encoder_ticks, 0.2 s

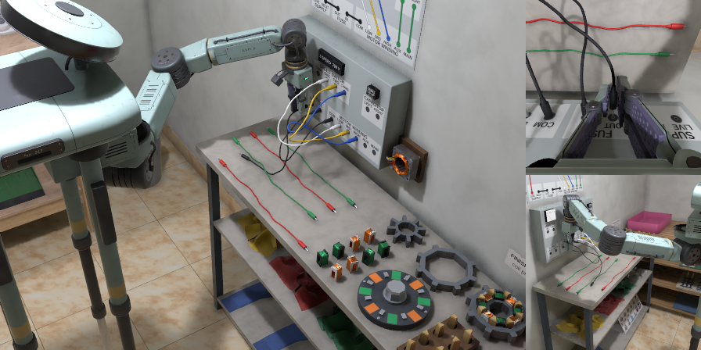R joints -51 103 77 82 -97 -98 -34, 811 85 168, 13 0 -99, -1 100 0, 10. Torso joints 610. Base. Camera -186 -1264 1223, 42 66 -62, 85 -53 1
1469,3215,2921,2980,945,927,1663,10,610,0,0,2048

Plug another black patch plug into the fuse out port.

1479,3215,2922,2963,955,933,1670,0,610,0,0,2048
